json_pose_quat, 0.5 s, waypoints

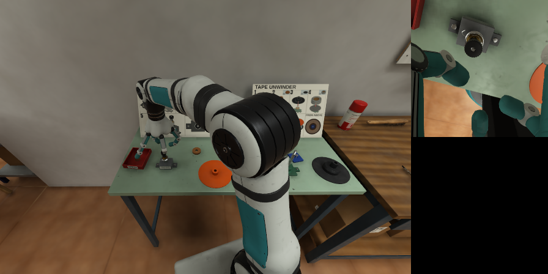R 549 183 157, 0 0 -100, -80 -60 0, 42, tips 0 -30 132, 102 -33 138, 17 23 132, -16 23 132, -106 -34 136. Base. Head -17 41. Camera 23 163 645, 72 -22 -66, -30 -96 0
{"arm": {"position": [0.549, 0.183, 0.157], "rotation": [0.001, 0.896, -0.445, -0.001], "gripper": 0.042, "thumb": [0.000, -0.030, 0.132], "index": [0.102, -0.033, 0.138], "middle": [0.017, 0.023, 0.132], "ring": [-0.016, 0.023, 0.132], "little": [-0.106, -0.034, 0.136]}, "base": [0.000, 0.000, 0.000], "head": [-0.300, 0.721]}

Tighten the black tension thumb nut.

{"arm": {"position": [0.501, 0.164, 0.207], "rotation": [0.002, 0.896, -0.445, -0.002], "gripper": 0.044, "index": [0.113, -0.036, 0.129], "middle": [0.018, 0.024, 0.132], "ring": [-0.017, 0.024, 0.132], "little": [-0.112, -0.036, 0.131]}}
